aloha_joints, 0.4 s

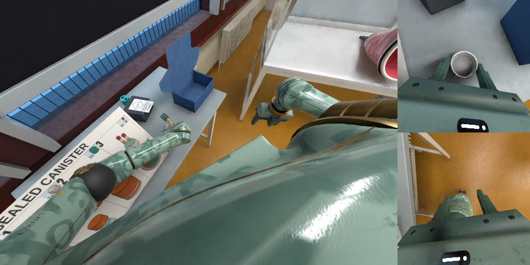R joints -46 53 31 138 82 -106 -87, 225 -430 997, 14 -10 -98, -60 -80 0, 60. L joints 51 -9 -98 61 32 -83 120, 473 -94 875, 68 1 -73, 2 -100 0, 60. Torso joints 458. Base. Camera 88 -33 1478, 42 -25 -87, -50 -86 0
[0.893, -0.159, -1.712, 1.071, 0.551, -1.453, 2.096, 0.55, -0.803, 0.925, 0.537, 2.413, 1.433, -1.851, -1.515, 0.55, 0.458, 0.000, 0.000, 0.000]

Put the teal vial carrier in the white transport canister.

[0.889, -0.156, -1.717, 1.066, 0.543, -1.434, 2.099, 0.69, -0.804, 0.925, 0.539, 2.414, 1.435, -1.852, -1.515, 0.55, 0.458, 0.000, 0.000, 0.000]
